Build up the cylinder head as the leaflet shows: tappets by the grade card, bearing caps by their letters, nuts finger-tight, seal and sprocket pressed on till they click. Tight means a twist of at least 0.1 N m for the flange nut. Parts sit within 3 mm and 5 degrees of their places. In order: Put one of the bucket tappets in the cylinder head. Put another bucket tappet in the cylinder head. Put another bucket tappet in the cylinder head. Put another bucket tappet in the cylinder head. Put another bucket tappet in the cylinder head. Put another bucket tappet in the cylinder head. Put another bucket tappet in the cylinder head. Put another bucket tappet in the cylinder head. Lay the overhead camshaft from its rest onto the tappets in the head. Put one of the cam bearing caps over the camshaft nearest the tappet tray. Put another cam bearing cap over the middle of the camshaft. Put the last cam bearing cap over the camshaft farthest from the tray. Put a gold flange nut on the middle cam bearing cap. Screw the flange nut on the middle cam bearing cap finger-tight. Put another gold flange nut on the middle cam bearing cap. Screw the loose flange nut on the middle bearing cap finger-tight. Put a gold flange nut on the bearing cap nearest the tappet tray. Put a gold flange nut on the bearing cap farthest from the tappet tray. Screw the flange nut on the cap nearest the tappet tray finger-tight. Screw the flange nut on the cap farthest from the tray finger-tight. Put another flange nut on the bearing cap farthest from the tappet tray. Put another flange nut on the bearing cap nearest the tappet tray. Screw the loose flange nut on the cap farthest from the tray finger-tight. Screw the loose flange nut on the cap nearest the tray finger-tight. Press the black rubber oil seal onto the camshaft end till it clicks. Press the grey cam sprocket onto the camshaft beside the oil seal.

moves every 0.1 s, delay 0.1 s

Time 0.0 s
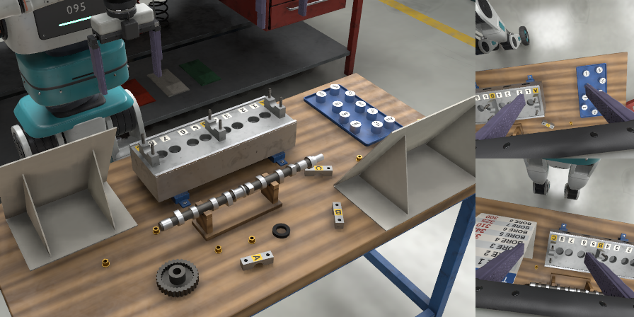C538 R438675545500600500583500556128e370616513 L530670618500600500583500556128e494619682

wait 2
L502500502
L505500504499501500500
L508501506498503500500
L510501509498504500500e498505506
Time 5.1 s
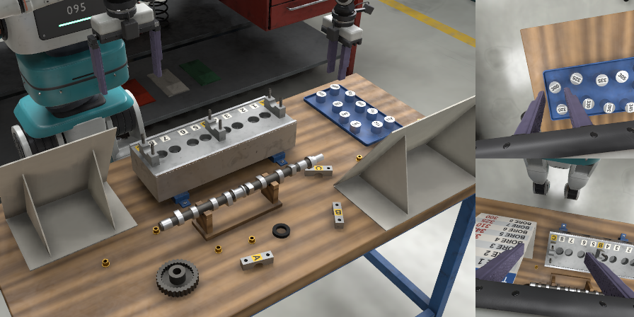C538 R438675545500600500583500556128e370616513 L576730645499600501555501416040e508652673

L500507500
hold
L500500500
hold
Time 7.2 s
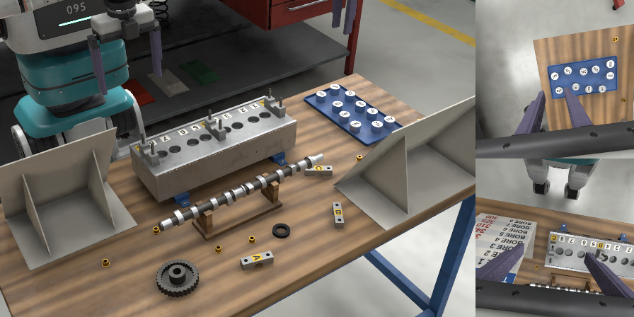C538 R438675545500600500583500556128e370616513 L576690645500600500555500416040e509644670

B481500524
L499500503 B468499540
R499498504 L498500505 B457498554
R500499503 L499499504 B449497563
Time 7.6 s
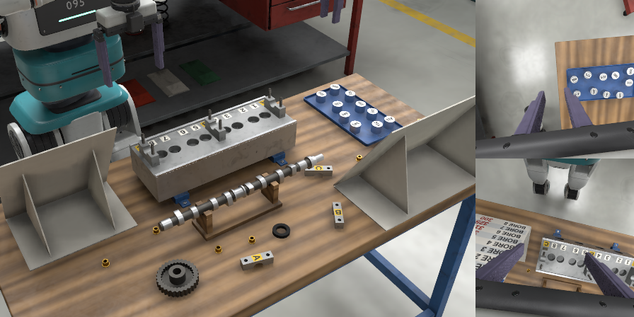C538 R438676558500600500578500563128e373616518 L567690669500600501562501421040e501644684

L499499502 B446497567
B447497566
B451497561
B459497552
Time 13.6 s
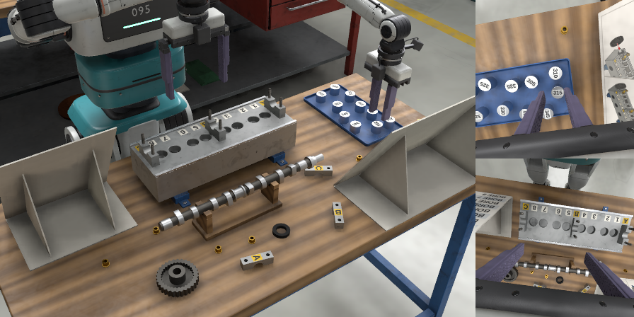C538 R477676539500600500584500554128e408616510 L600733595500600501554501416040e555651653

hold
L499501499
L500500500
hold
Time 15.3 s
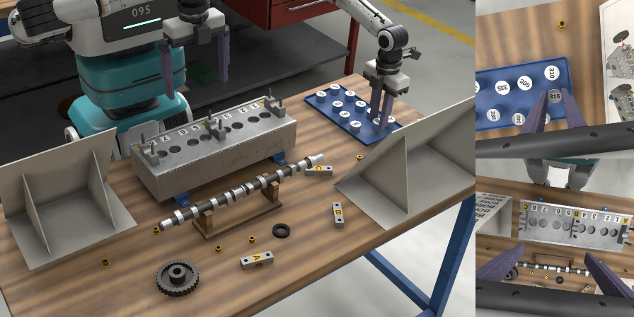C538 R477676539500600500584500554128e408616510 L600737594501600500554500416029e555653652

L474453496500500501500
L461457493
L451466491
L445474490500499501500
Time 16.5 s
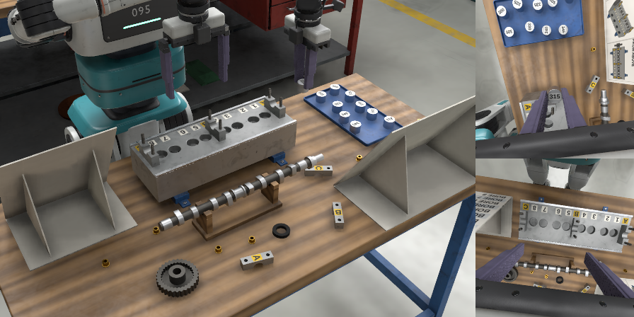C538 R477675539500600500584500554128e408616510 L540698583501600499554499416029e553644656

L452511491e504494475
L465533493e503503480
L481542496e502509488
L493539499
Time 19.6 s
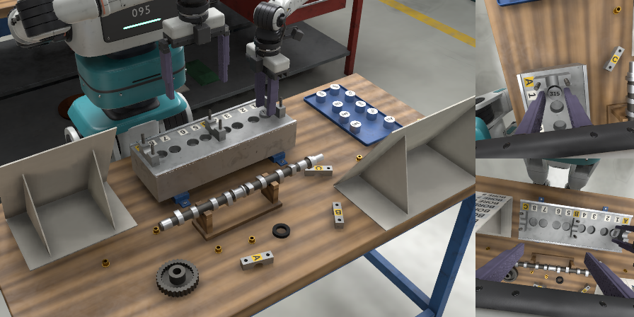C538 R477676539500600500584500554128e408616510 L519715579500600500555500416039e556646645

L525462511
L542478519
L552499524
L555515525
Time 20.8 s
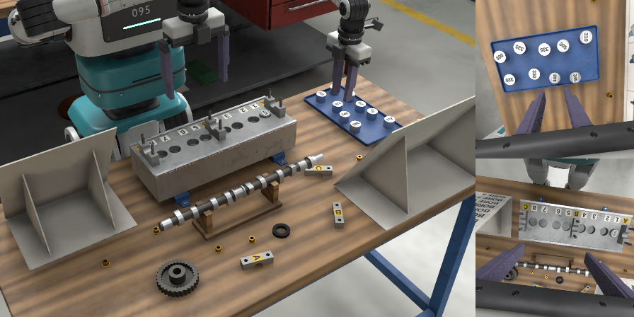C538 R477675539500600500584500554128e408616510 L576724605499600500555500417039e546652674

L507529503
L503518500
L500508500
hold
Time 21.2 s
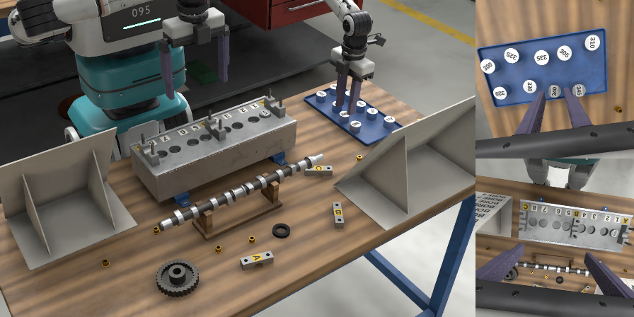C538 R477675539500600500584500554128e408616510 L578735606500600500555500416039e547653673

L500500500
hold
L500501500
L501506501
L502512501
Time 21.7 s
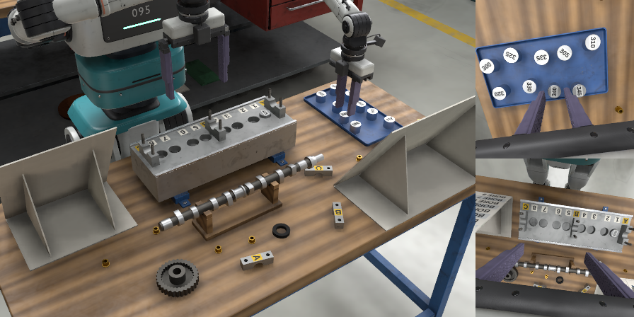C538 R477675539500600500584500554128e408616510 L578735606500600500555500416039e547653673

L502513501
L500511501501501500461
L499506500
L500502499
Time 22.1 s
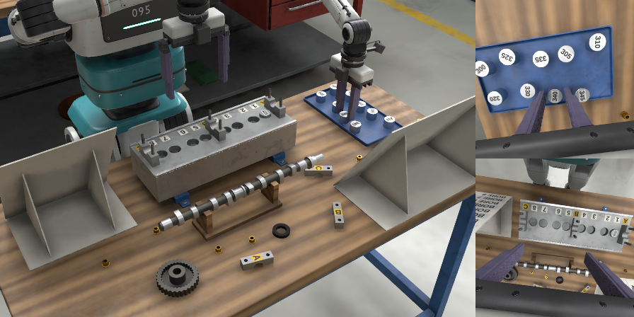C538 R477675539500600500584500554128e408616510 L579741607500600501554501416039e548653672

hold
hold
hold
L500498500
L499492500
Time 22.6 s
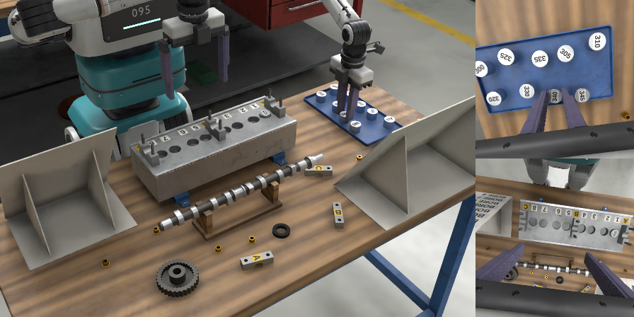C538 R477675539500600500584500554128e408616510 L579741607500600500554501416029e548653672

L497483498
L487471491
L476461485
L469455481
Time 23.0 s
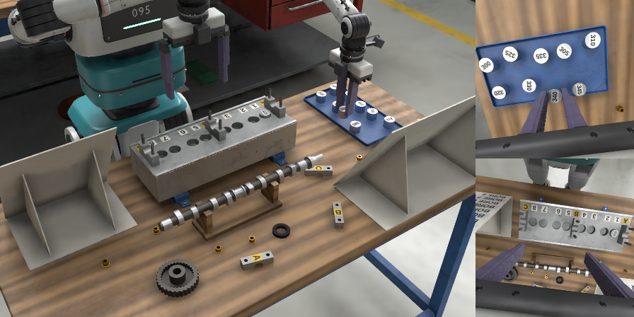C538 R477675540500600500584500554128e408616510 L576733605500600500554500416029e547653673

L466453479
L463453477
L462455476500500501500
L458459476
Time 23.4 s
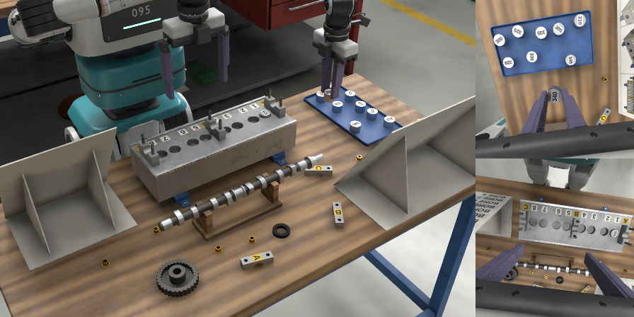C538 R477675539500600500584500554128e408616510 L562713596501600500554500416029e549651670

L453465476
L448474476e510488468
L444482476e509485464
L441491477e508487460
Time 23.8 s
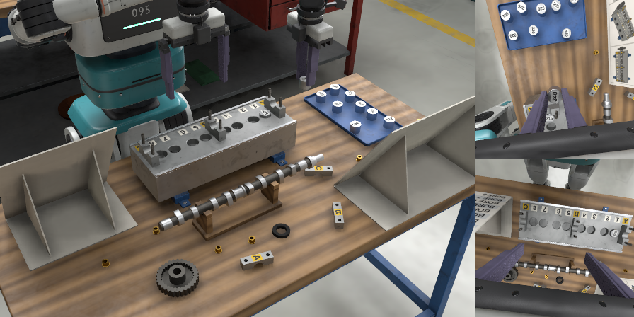C538 R477675539500600500584500554128e408616510 L542698586501600500554500416029e553647658

L441501478e506489457
L447517480e504496458
L456531484e502503464
L472539490e501509477
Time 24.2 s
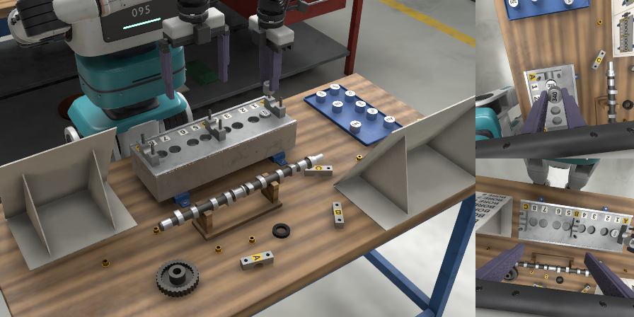C538 R477675539500600500584500554128e408616510 L518699577501600501554500416029e556643640

L487538496
L496529499
L499518500
L500508499
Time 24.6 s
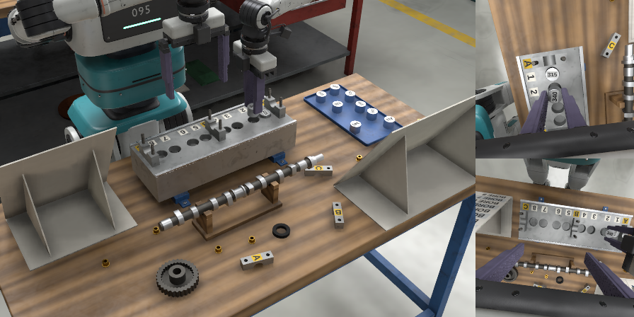C538 R477675540500600500584500554128e408616510 L510714574500600500554500416029e556647633

L500503500
hold
hold
hold
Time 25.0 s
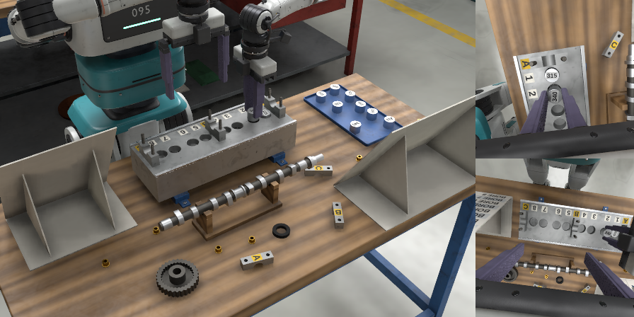C538 R477675539500600500584500554128e408616510 L510716574500600500554500416029e556648634

L501501500
L501503500
L501504501
L500504500
L500505500
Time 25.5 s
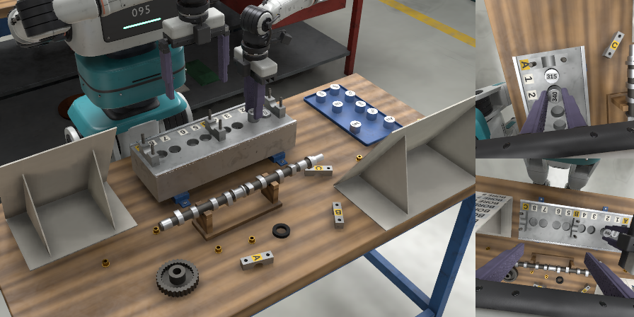C538 R477675539500600500584500554128e408616510 L511717574500600500554500416029e556648634

L500505500
L500505500
L500505500
L500505500
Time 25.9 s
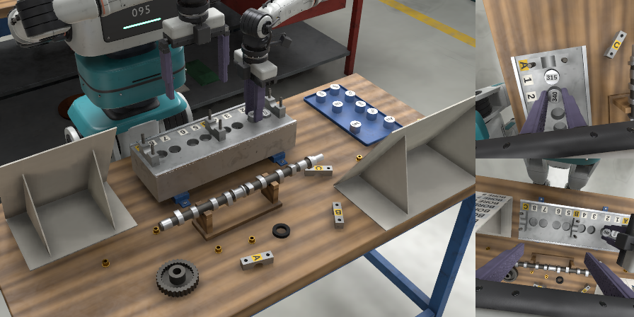C538 R477675539500600500584500554128e408616510 L511719574500600500554500416029e556649634

L500505500500500500511
hold
hold
hold
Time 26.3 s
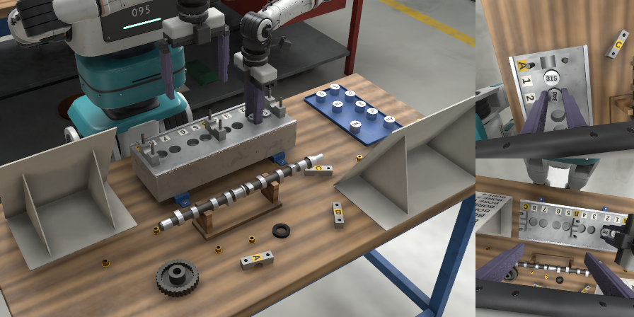C538 R477675539500600500584500554128e408616510 L511721574500600500554500416030e556650634

hold
hold
L500492500
L500481500
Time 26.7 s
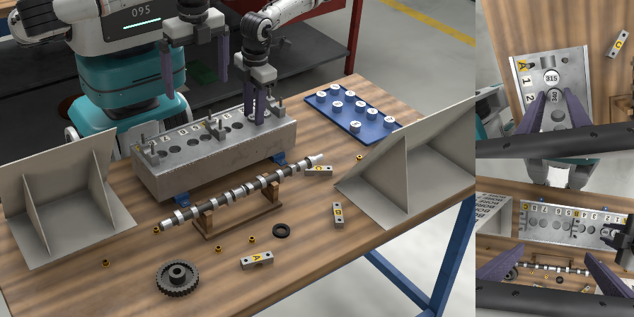C538 R477675539500600500584500554128e408616510 L511721574500600500554500416040e556650634

L500464500
L503451501
L515450506
L529460512
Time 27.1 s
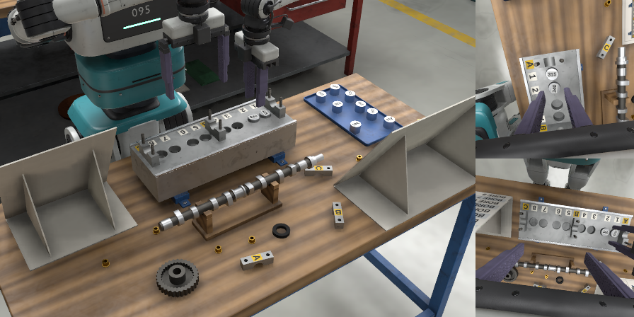C538 R477675539500600500584500554128e408616510 L512704574500600500554500416040e556645635

L544486518500506500500e497501541
L553511522501513500500e495510547
L556524524501516500500
L555528523500517499500
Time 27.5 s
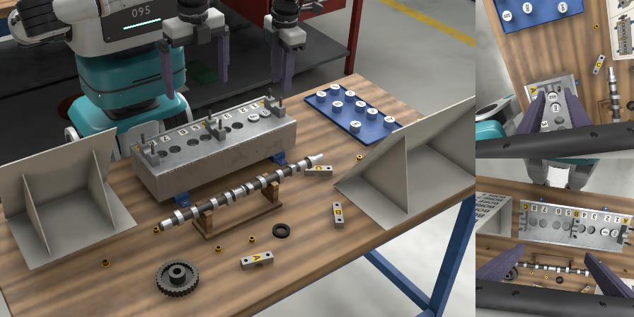C538 R477676540500600500584500554128e408616510 L531700582499600500544500410040e555645651

L555528523500517499500
L555528523500517499500
L556529523500517499500
L556529523500517499500
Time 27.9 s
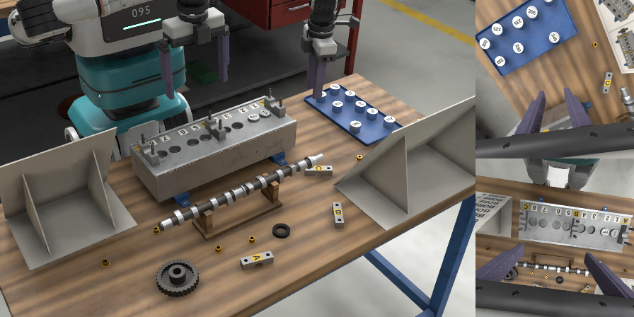C538 R477675539500600500584500554128e408616510 L555712592499600500519500402040e550650666

L555529522500518499500
L555529522500518498500
L555528522500517498500
L553527522500516499500
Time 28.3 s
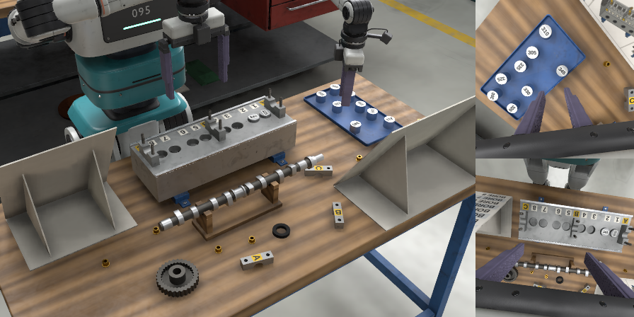C538 R477675539500600500584500554128e408616510 L579724602499600500493500400040e548652670

L547524519500514499500
L538520515500512498500
L526513511500508498500
L516508506500505499500
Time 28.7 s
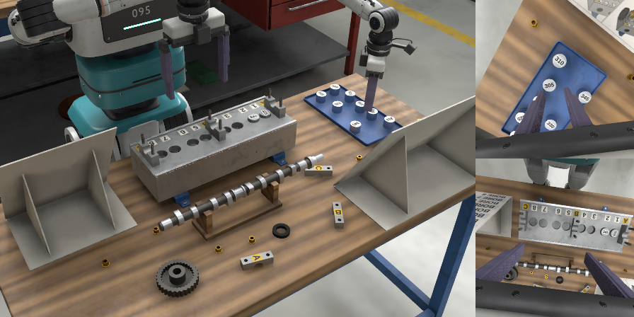C538 R477675539500600500584500554128e408616510 L597734610499600500474500403040e550653667

L508504503
hold
L501500500500500499500
hold
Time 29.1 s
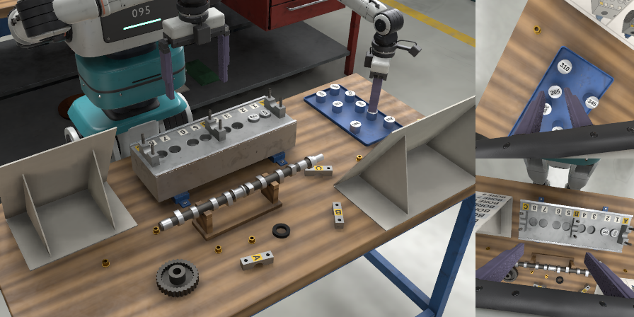C538 R477675539500600500584500554128e408616510 L600735611499600500471500404040e551654666

L500501500
L500507499
L500512499
L500513499e502498498
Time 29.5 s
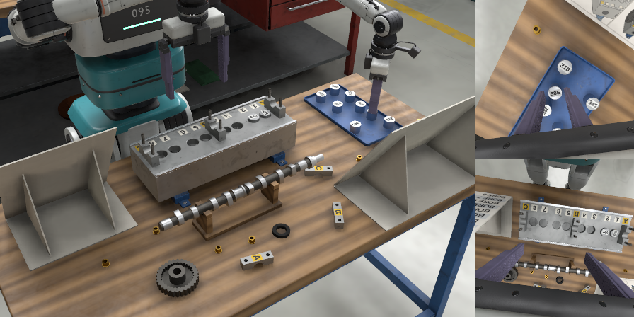C538 R477675539500600500584500554128e408616510 L600737611500600500471500404040e551654666

L500511500500500500460
L500506500
hold
hold
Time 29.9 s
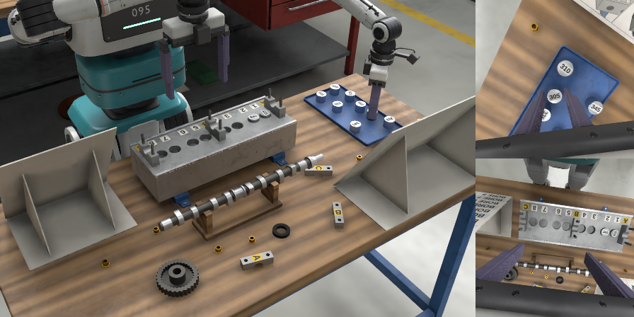C538 R477676539500600500584500554128e408616510 L600741610500600500471500404040e551654664

hold
hold
R499500499 L500498500
R493500496 L500491500
R486500491 L497482498
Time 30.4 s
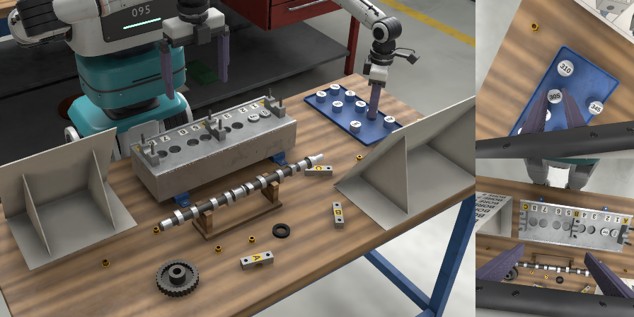C538 R476676539500600500584500554128e408616509 L600741611500600500471500404029e551654664

R478500486 L485470493
R473500483 L472461487500498500500
R477500486 L459463482500492500500
R485500491 L449469478500487501500
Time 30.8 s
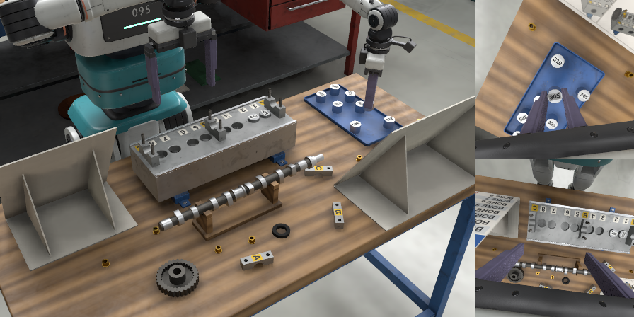C538 R468676534500600500584500554128e399617505 L594729608501600500472500404029e549652668

R493500496 L446472477500485501500
L445472477500484501500
L445472476500484501500
L444472476500484502500
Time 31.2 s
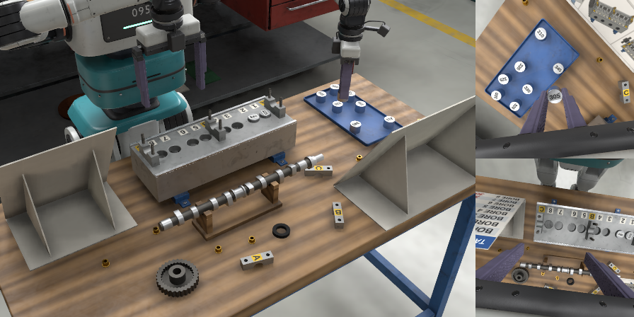C538 R464676531500600500584500554128e395618503 L571715598502600499493500400029e548651670

L444472475500484502500
Re499500500 L444472475500484501500e510490472
L444472476501484501500e511487465
L444471476500484502500e509483461
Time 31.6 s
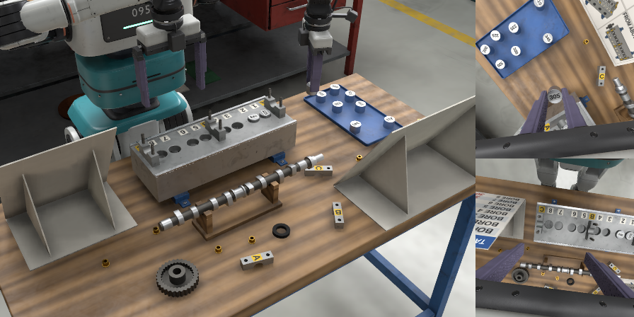C538 R464676532500600500584500554128e395618504 L548703588501600500517499401029e552649662

L444472475500484502500e508482456
L445472476500484501500e505480451
L444472476500484501500e500476446
L444476476500485501500e495474445
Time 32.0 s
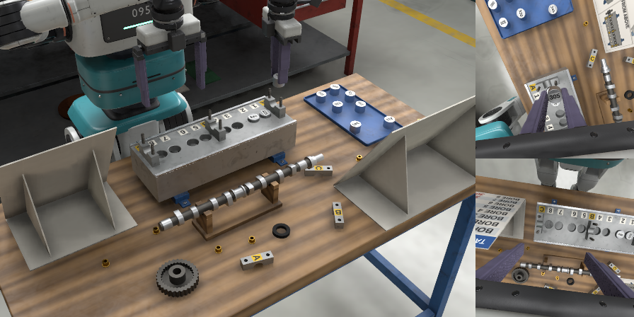C538 R464675532500600500584500554128e395618504 L524691578501600500540499408029e555641643

L448495477500490502500e492481450
L455518480500494502500
R501500500 L473542488
L490556495
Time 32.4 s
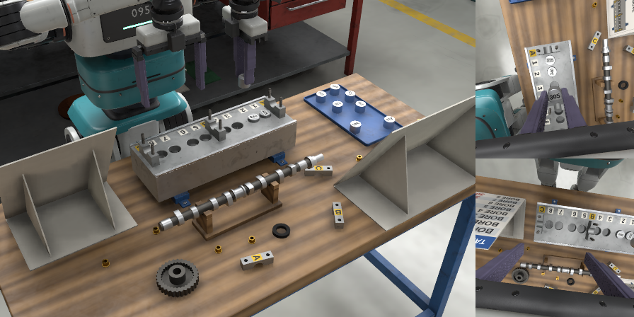C538 R464676531500600500584500554128e395618504 L502689568501600500554500416029e553633622

L498555499
L499545500
L499531500e502512501
L499519500
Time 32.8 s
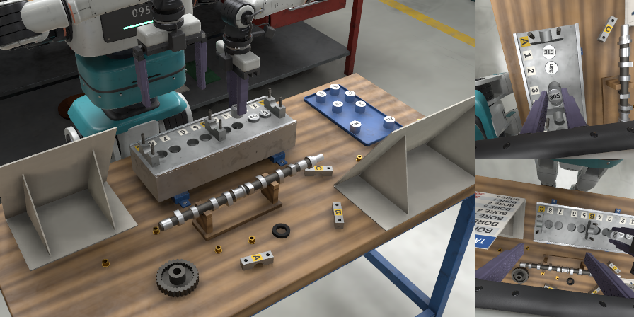C538 R464676532500600500584500554128e395618504 L500711567500600500555500416029e554644619

L500509500
hold
hold
hold
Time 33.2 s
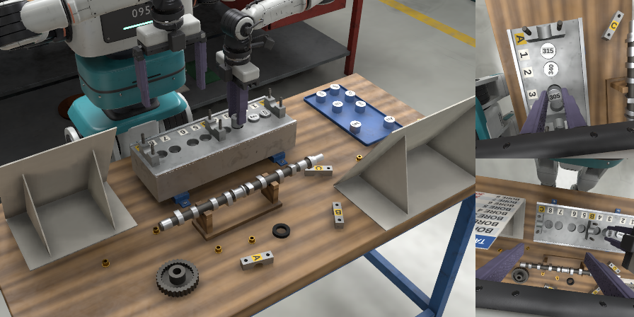C538 R464676531500600500584500554128e395618504 L500716567500600500555500416029e554645619

L500500500
L500501500
L500503500
L500505500
L500505500
L500505500
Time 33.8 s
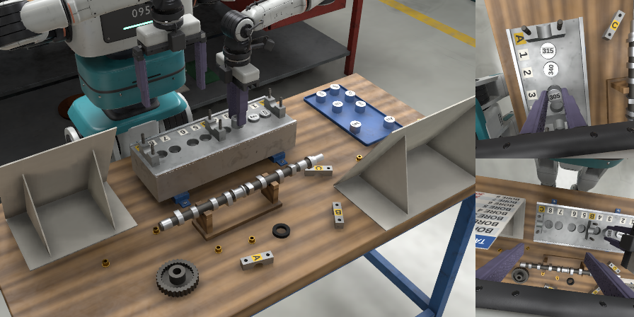C538 R464676531500600500584500554128e395618504 L500717567500600500555500416029e554646619

L500506500
L500505500
L500505500
L500505500
